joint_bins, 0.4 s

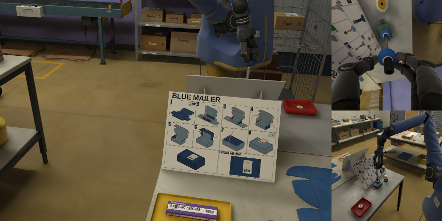R joints 18 129 -11 129 -51 33 21, 516 -515 1037, 25 18 -95, -42 90 6, 40, tips 0 -32 176, 15 32 178, -15 30 177. Torso joints 500. Base. Camera 1492 -1712 1529, -72 52 -47, 57 82 2

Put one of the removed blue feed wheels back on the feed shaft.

123 117 119 135 131 108 127 43 128 128 128 128 128 128 128 128 128 128 128 128 128
